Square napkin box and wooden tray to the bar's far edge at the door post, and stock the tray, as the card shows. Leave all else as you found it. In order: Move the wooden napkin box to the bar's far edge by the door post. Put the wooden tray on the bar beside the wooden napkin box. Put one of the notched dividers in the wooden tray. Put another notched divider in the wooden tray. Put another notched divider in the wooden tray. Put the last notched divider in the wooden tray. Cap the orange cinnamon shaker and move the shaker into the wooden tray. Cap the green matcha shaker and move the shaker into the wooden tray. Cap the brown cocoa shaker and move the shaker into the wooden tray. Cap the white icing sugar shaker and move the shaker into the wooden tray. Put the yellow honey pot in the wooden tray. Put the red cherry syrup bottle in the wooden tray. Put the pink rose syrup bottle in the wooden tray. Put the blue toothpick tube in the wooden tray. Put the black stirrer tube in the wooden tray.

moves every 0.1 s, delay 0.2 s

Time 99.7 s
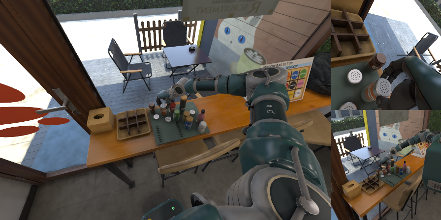C550 R495640385499600500418499557032t515524624i525571625m506570624r489543556l478542551e574556327 E475550

R499480496t504529490
hold
hold
hold
hold
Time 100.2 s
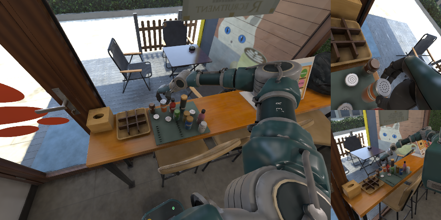C550 R496629384500600500417499557032t515524624i523572625m506570625r489543556l478542551e577550325 E475550

R500498498
R499493498501502500500t502525492i498485496m500490497
R497483498501506500500t502523493i499486496m500491497
R492474497500511500500t502521494i499487497m500492498
R483468495500515500500
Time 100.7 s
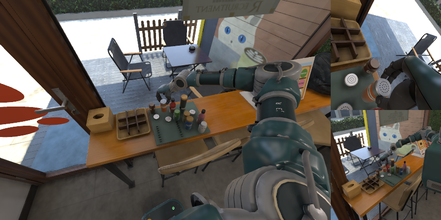C550 R496629384500600500418499557032t515524624i523572625m506570625r489543556l478542551e577550325 E475550

R471469493500517500500t502520494
R459474492501518500500t502519495i498488497m500492498
R450483492501517500500e461491518
R446491492500516500500t502521494i498487497e453493519
R445498491500514500500t502522494
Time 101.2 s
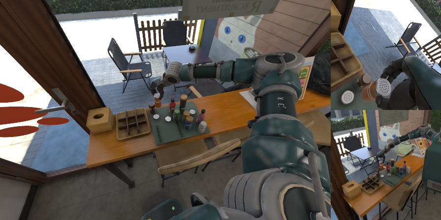C550 R487616382499600501433499574032t515524624i524572625m506571625r489543556l478542551e572544328 E475550

R445502490500513500500
R445506490501512500500t502523493m500491497
R445507491501511500500i498486496e441508508
R446511490501511500500e439508503
R446513491501513500500e436512499
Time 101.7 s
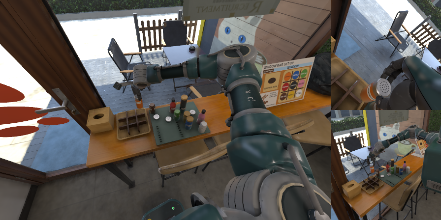C550 R460614379500600502455498589032t515524624i524572625m506571625r489543556l478542551e546544335 E475550

R452518491501515500500t502524493e440516495
R461519493501516501500t502525492m500490497
R475521494501515500500i498485496
R488515497501511500500
R497510498501507500500
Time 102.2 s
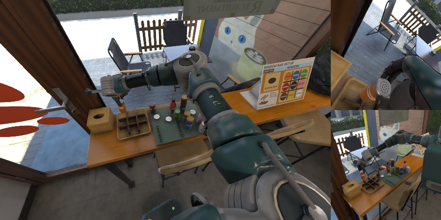C550 R433622375500600503480498598032t515524624i524572625m506570625r489543556l478542551e517550334 E475550

hold
hold
hold
Rt503524493i498486497m500491497
hold
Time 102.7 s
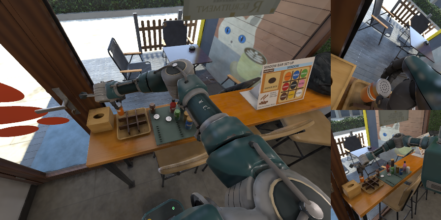C550 R429627374501600503492497600032t515524624i524572625m506570625r489543556l478542551e510554332 E475550

R499499498
R499500499t502522494i498486497
Ri498487497m500492498
Rt502521494
hold
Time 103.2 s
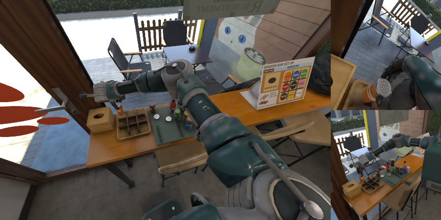C550 R429627374501600503492497600032t515524624i524572625m506570625r489543556l478542551e510554332 E475550

hold
R500507497
R500515496501500500500
R500521497
R499521498
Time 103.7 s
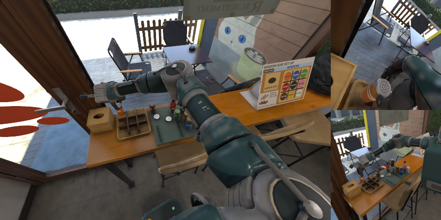C550 R429628374500600503492497600033t515524624i523572625m507571625r489543556l478542551e509555332 E475550

R499517498e495509496
R500512498e496506497
R500505498e498503498
R500502498e499503499
Re497502500
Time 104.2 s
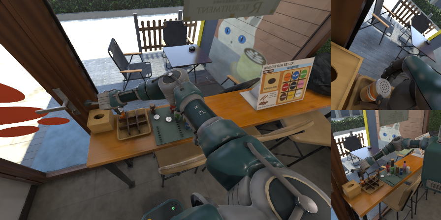C550 R429639374501600504492496600033t515524624i523572625m507571625r489543556l478542551e508561331 E475550

hold
hold
Rt502516496i499490498m500494498
R500498498t500506499i500497499m500498499
Rt500499500i500501500m500501500
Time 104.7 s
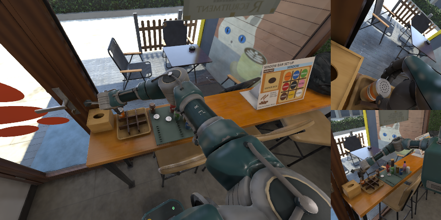C550 R429638374501600504492496600033t515524624i523572625m507571625r489543556l478542551e508560331 E475550

Rt500499500i500501500m500501500
Rt500498500i500502500m500502500
R499497499t500498500i500502500m500502500
R500488499500501500500t500494500i500505500m500506500r500499501l500499501
R505478499500503500500t500493500i500506500m500506500r500499502l500500503
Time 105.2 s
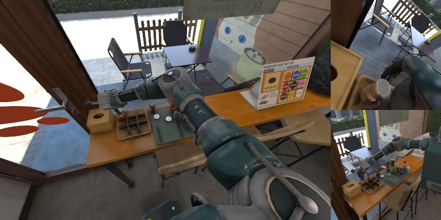C550 R429638374501600504492496600038t515521624i524574625m507573625r489543556l478542551e508560331 E475550

R519471500500505500500t500495500i500503500r500498506l500499504
R535470502500506500500i500501500r500499504l501497504e532479510
R547474503500506501500r500499507l501498505e543477510
R553481503499506500500e547482508
R556487503499505500500r500499503e549488506
